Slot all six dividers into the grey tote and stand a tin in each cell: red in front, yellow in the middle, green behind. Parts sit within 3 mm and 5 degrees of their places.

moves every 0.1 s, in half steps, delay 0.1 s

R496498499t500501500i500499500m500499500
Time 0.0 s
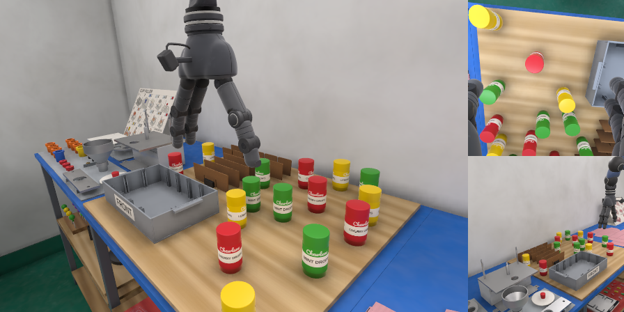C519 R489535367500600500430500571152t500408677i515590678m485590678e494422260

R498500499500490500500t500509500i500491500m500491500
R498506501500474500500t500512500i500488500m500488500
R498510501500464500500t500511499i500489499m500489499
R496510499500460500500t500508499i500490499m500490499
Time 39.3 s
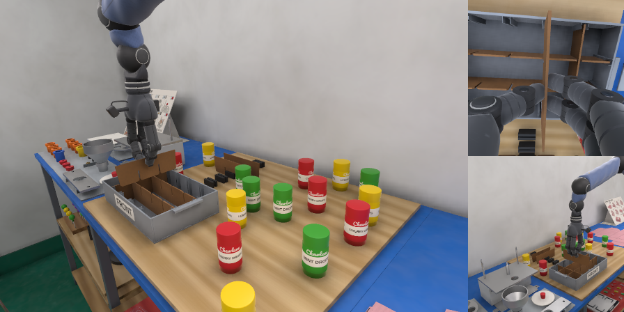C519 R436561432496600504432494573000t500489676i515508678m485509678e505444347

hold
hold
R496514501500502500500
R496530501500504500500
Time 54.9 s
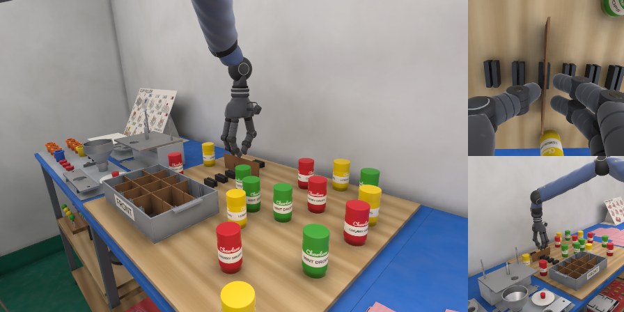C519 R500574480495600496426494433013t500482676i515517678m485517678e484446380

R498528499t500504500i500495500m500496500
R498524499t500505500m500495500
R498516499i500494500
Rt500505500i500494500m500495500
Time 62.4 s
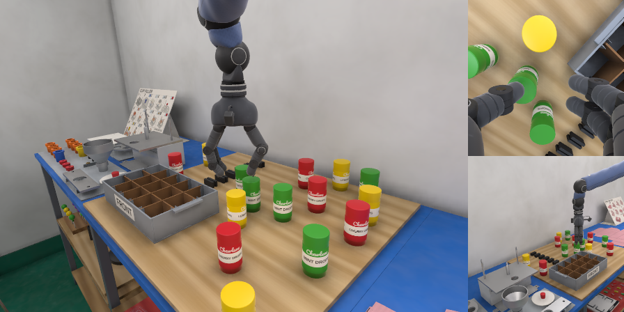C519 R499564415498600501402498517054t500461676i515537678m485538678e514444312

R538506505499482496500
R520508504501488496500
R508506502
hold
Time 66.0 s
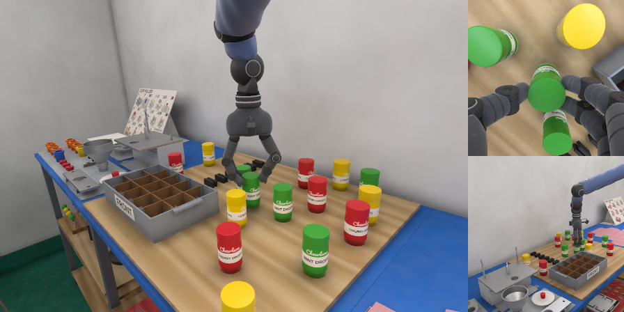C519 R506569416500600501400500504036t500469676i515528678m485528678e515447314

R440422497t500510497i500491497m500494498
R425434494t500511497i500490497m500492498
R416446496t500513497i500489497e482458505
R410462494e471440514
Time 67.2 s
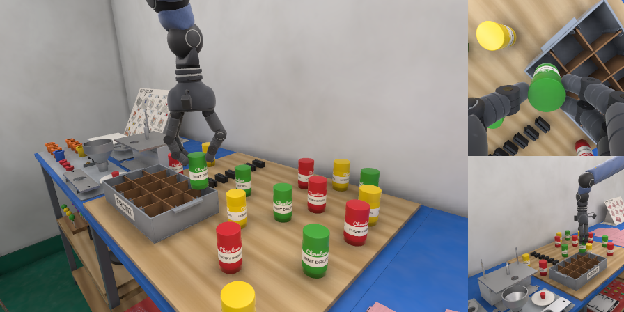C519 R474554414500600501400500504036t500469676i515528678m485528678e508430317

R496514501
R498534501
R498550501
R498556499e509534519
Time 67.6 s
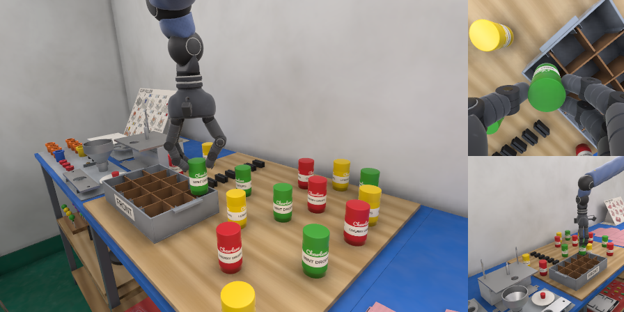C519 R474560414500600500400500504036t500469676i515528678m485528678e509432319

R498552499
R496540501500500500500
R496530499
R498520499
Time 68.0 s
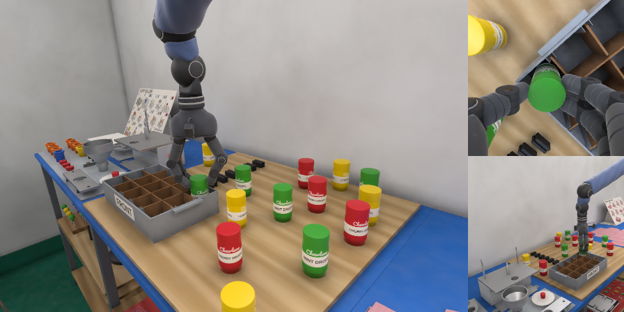C519 R473571414500600500400500504036t500469676i515528678m485528678e511439322

R498508501
hold
hold
hold
R498500501t500506499i500494499m500496499
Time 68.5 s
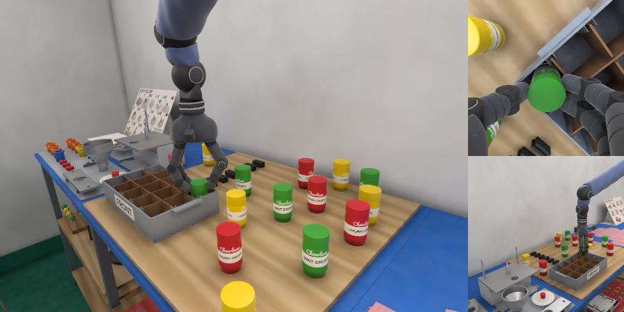C519 R473573414500600500400500504036t500469676i515528678m485528678e511441323

Rt500500501i500499500m500499500
Rt500498500i500502500m500502500
Rt500498500i500503500m500503500
Rt500497499i500504500m500504500
R498500499t500493500i500508500m500507500
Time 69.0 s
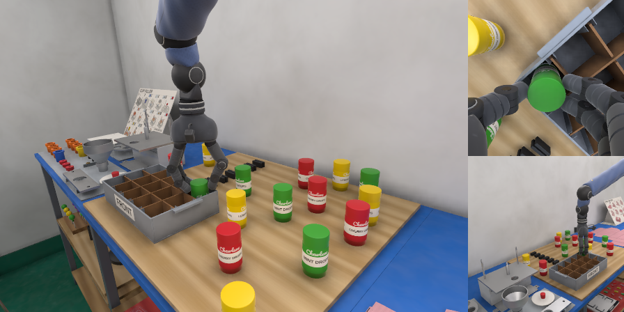C519 R473573414500600500400500504041t500467677i515530678m485530678e511441323

Rt500495500
Rm500505500
hold
R498484501
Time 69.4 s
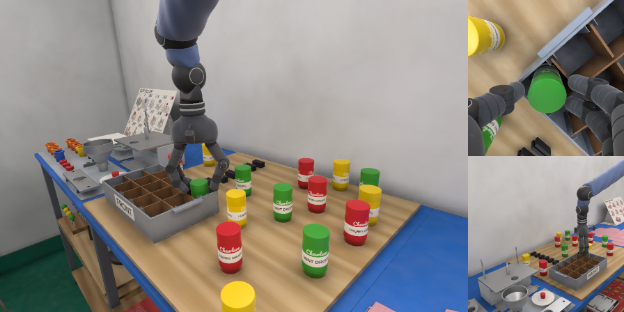C519 R473573414500600500400500504053t500462677i515537678m485536678e512441323

R498464501
R504442507
R516424517e484456489
R537436536e484464504
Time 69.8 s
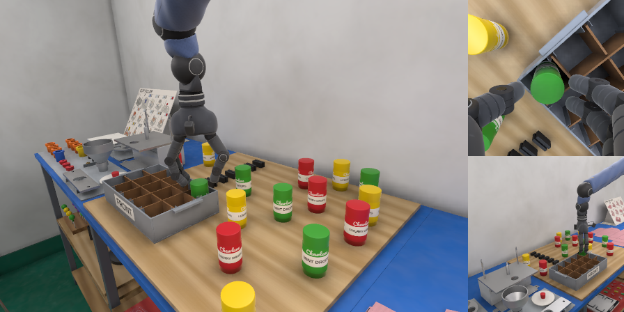C519 R474566414500600500400500504054t500461677i515538678m485537678e510438321

R561472556e491492524
R574506566e496516543
R577522569
R570528561
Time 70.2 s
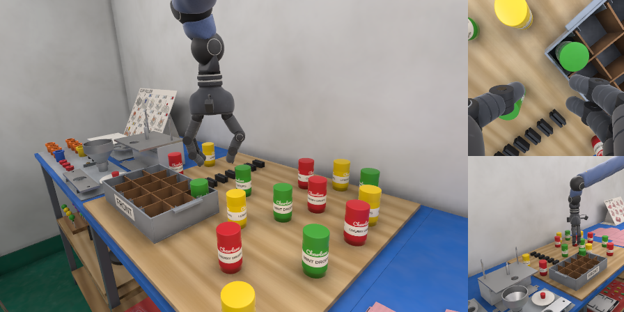C519 R486559425499600500400499504054t500461677i515538678m485538678e508434326

R558526551
R542520540
R527514527
R514510515
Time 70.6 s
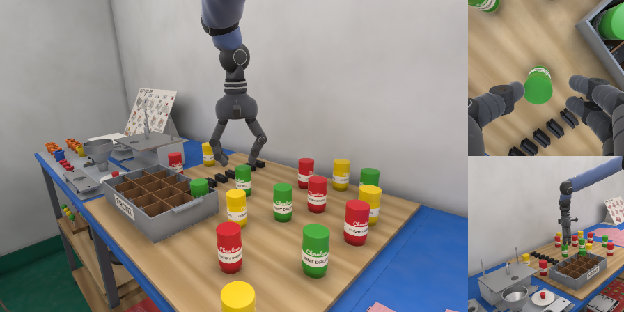C519 R500565437499600499400499504054t500461677i515538678m485538678e508439335

R505504506e498502508
Re499500504
hold
hold
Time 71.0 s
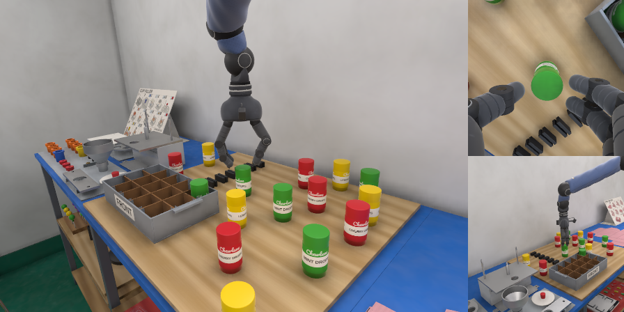C519 R502567439499600500400499504054t500461677i515538678m485538678e507440336

R498500501
R498504501
R496508501
R496508499
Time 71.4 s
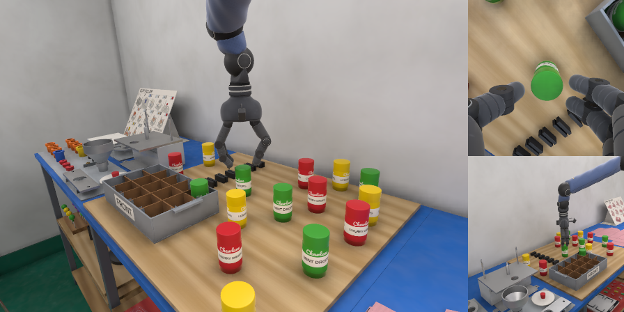C519 R502567439500600500400500504054t500461677i515538678m485538678e507440336

R498508499
R498508499
R498508501
R498506501
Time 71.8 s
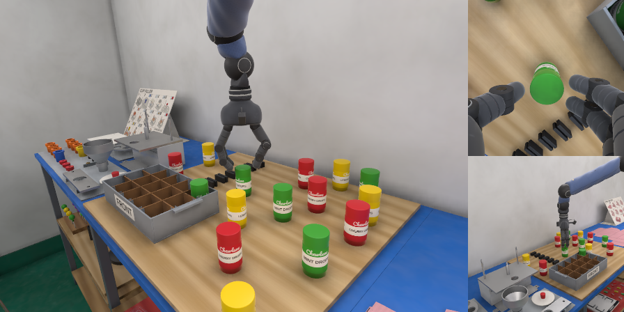C519 R502570439500600500400500504054t500461677i515538678m485538678e508442337

R498508501t500505500i500495500m500495500
R496508499
R496508499t500505500i500495500m500495500
R498508499t500505500i500495500m500495500
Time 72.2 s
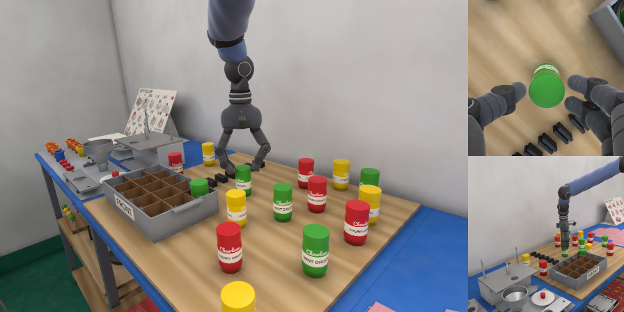C519 R502572439500600500400500504047t500465677i515535678m485534678e508444337

R498506501t500505500i500495500m500495500
R498502501t500505500i500495500m500495500
Rt500500499i500495500m500499500
Rt500504499i500498499m500498499
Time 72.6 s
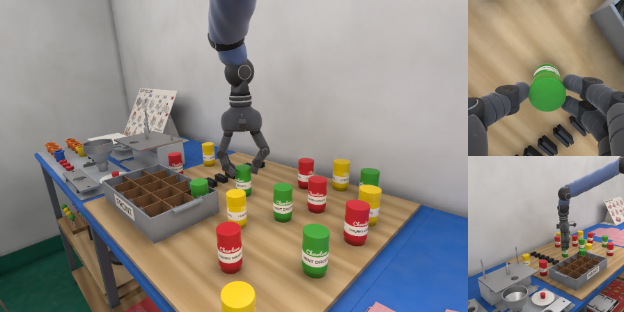C519 R502574439500600500400500504039t500469677i515530678m485530678e509445337

Rt500510497i500494498m500494498
R496494501t500512497i500494498m500493498
R487478496
R471460491i500493498m500492498
R448444485e492466485
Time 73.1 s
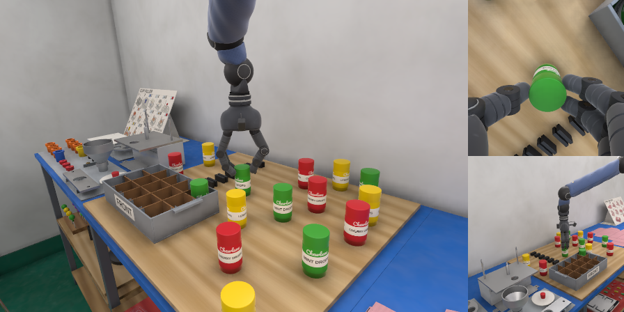C519 R501572438500600500400500504037t500470676i515529678m485529678e508444337

R430436477t500511497i500492498e489458482
R418436473t500513497i500491498m500490498e489460482
R414440474t500514495i500490497m500489497e488464484
R412446472t500514496e489468486
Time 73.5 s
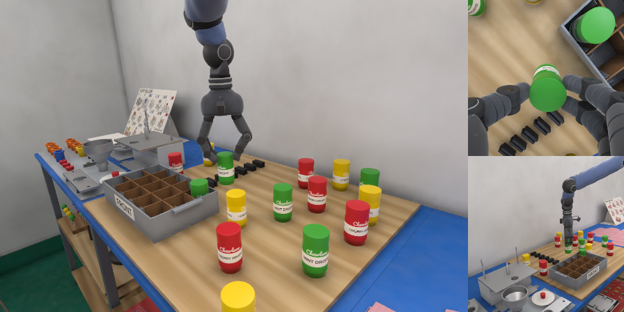C519 R488560433500600501400500504036t500470677i515529678m485529678e506435332

R414448472e489470488
R422458475t500513496i500489497e490476493
R435470480
R452482486
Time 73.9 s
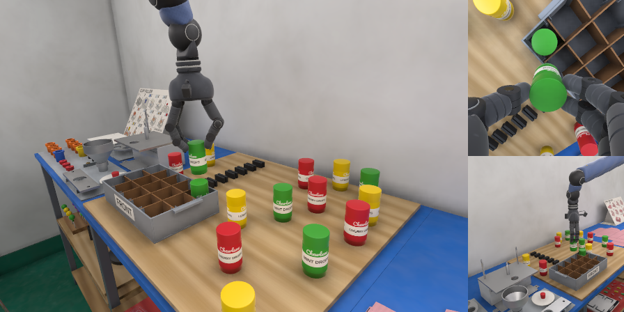C519 R470549427501600501400501504036t500471676i515529678m485530678e503427329

R469492491
R484498497
hold
hold
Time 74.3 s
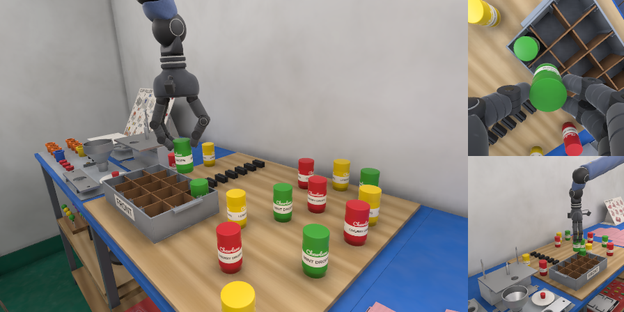C519 R463548425500600500400500504036t500471676i515529678m485530678e503426329

hold
R498512499
R500532500499500502500
R500554500
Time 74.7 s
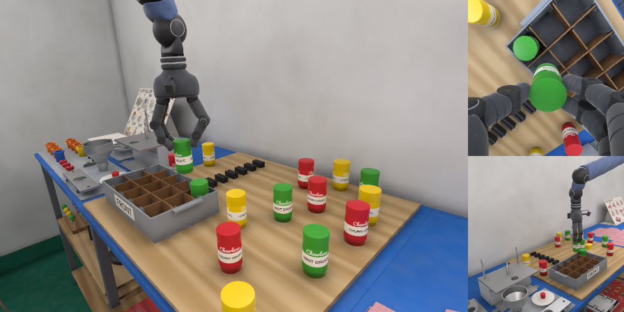C519 R463549425500600500400500504036t500471676i515529678m485530678e503427330

R498566501e516542515
R496566501e514540517
R496556499e512538514
R496546499e512534510
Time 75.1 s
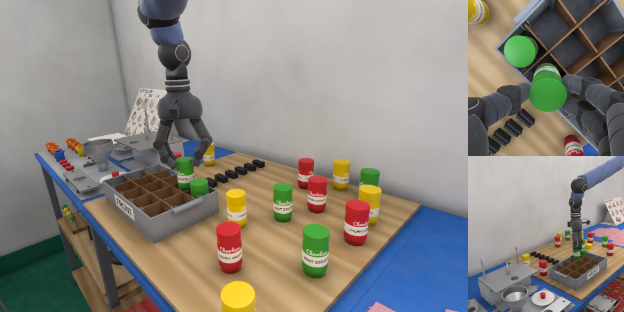C519 R464562425499600500400499504036t500471676i515529678m485529678e506435333

R498538499e510530507
R498526501e507522504
R498516501
R498506501
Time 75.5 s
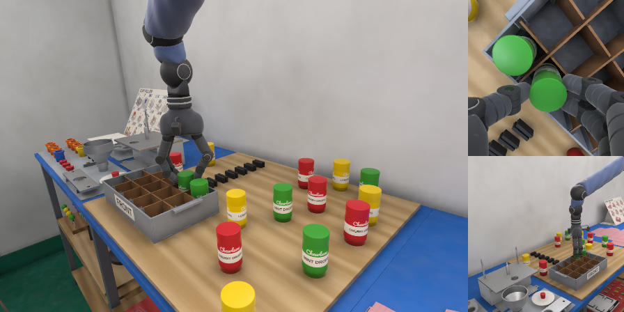C519 R464572425499600500400499504036t500471676i515529678m485529678e508441336

hold
hold
R498500499t500507498i500495499m500494499
Rt500501500i500499500m500499500
Rt500498500i500502500m500502500
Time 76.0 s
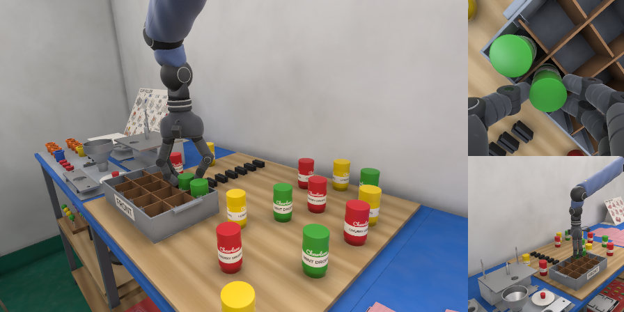C519 R464573425499600500400499504037t500470676i515529678m485530678e508442336

Rt500497500i500503500m500503500
Rt500496500i500504500m500504500
Rt500493500i500507500m500507500
Ri500505500m500505500
R496498501
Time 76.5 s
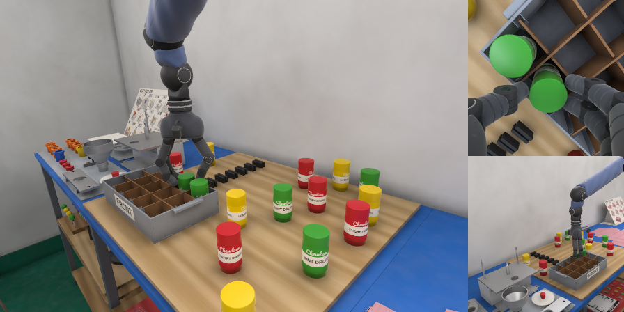C519 R464573425499600500400499504046t500465677i515534678m485534678e508442336

R496494501
R498476501
R502454499
R521440492
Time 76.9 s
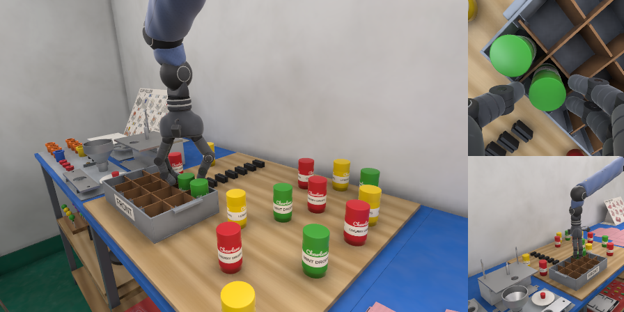C519 R464571425499600500400499504053t500461677i515537678m485537678e508441336

R545440482
R575460474e508478440
R593484467e513492437
R598498465e516506440
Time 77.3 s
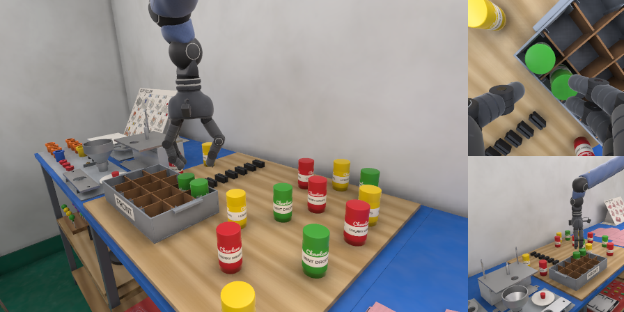C519 R474560421499600500400499504053t500461677i515537678m485538678e508434325

R599504463e517512444
R601506463e514510448
R598506465501500496500
R596508464
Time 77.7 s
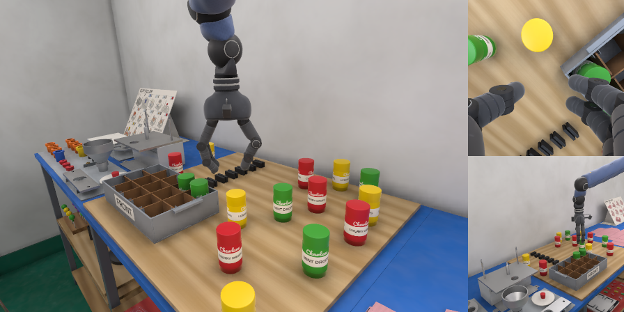C519 R496561413498600500400498504053t500461677i515537678m485538678e511435312

R596512466
R584514471499500498500
R570514475e507512483
R547512483
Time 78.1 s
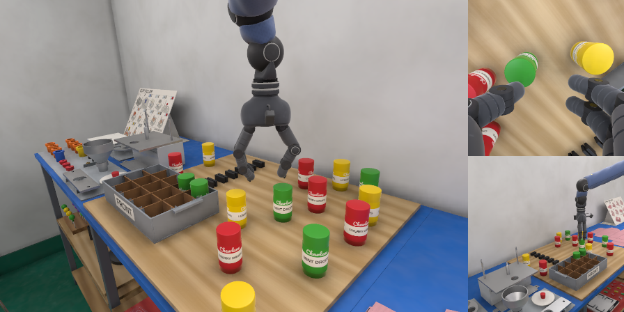C519 R517564406499600500400499504053t500461677i515537678m485538678e513439303

R528508490
R512504495
hold
hold
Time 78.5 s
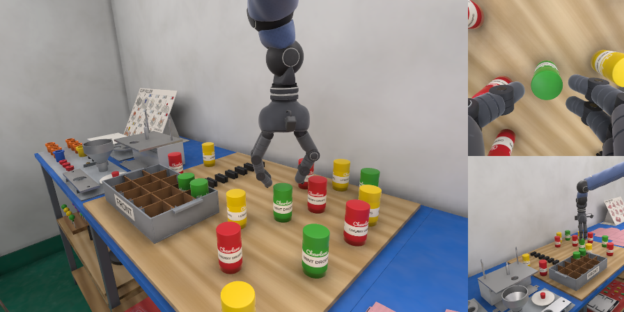C519 R525566403499600500400499504053t500461677i515537678m485538678e514440302

hold
hold
R496498501
R496502501
R498506501
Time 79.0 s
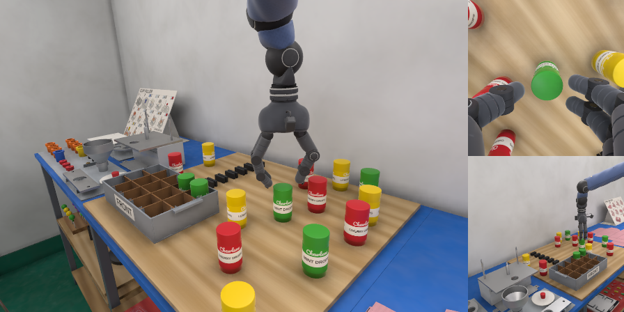C519 R525567403500600500400500504053t500461677i515537678m485538678e514440302

R498508501
R496508499
R496508499
R498508501
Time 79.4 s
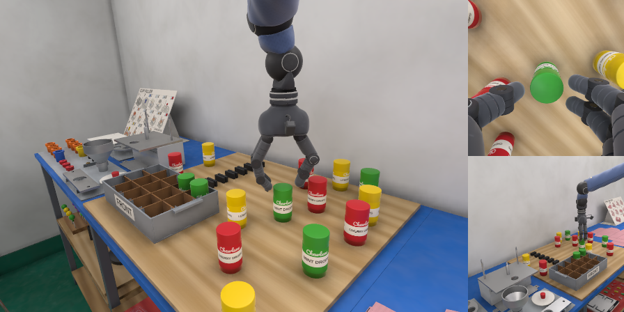C519 R525569403500600500400500504053t500461677i515537678m485538678e515441302

R498508501
R498508501t500501500i500499500m500499500
R498508499t500505500i500495500m500495500
R498508499
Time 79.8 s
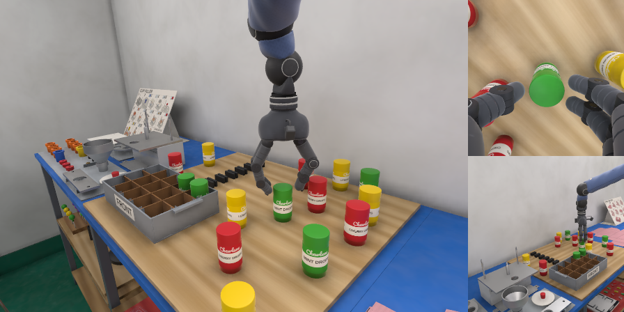C519 R525571403500600500400500504053t500462677i515537678m485537678e515443302

R498506499t500505500i500495500m500495500
R498506501t500505500i500495500m500495500
Rt500505500i500495500m500495500
R496500501t500505500i500495500m500495500
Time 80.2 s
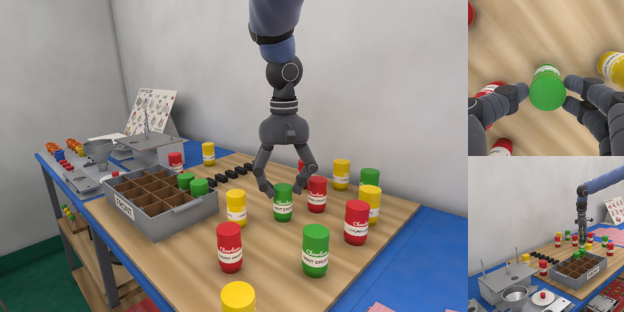C519 R525573403500600500400500504042t500467677i515531678m485532678e516444303

Rt500501500i500499500m500499500
Rt500506498i500496499m500496499
Rt500512496i500492497m500492497
R493484502t500515495i500489497m500490497
R486462506m500490497e491478502
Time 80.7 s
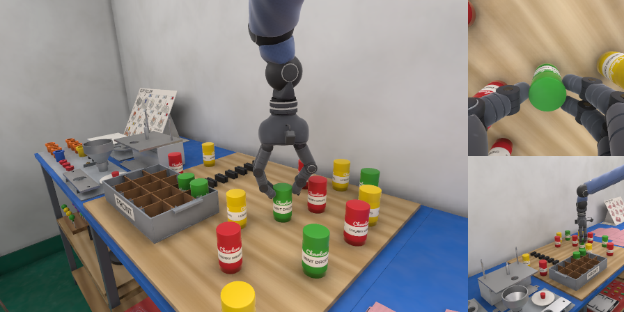C519 R525573403500600500400500504037t500470676i515529678m485529678e516444303

R466440515i500489497m500489497
R442428526
R423434535
R412442543
